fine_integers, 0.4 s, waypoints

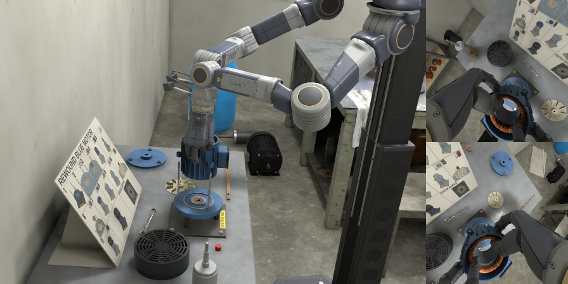R 535 29 261, 1 54 -84, 3 -84 -54, 19, tips 15 33 123, 22 66 125, 7 69 125, -10 44 56, -22 42 51. L 554 112 263, -17 -46 -87, -34 -80 49, 18, tips 14 -31 123, 22 -62 125, 7 -66 126, -10 -43 56, -22 -42 51. Base. Camera 777 1362 898, -19 -88 -43, -98 19 5
53501,2935,26124,-25723,-311,-264,1938,1476,3283,12296,2228,6564,12501,704,6878,12509,-1049,4350,5592,-2203,4163,5086,55398,11157,26316,25814,-5181,-1113,1803,1446,-3082,12315,2187,-6189,12452,680,-6580,12605,-1019,-4282,5607,-2164,-4193,5108,0,0,0

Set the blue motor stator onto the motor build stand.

53267,2776,25724,-25370,-290,-225,529,1901,7304,10009,2075,4335,11696,505,4005,10970,-976,4285,5639,-2163,4161,5077,55239,11391,25916,25446,-5080,-1095,293,2176,-7354,9923,2014,-4103,11561,558,-3435,10811,-1069,-4326,5635,-2119,-4197,5113,-1,0,3
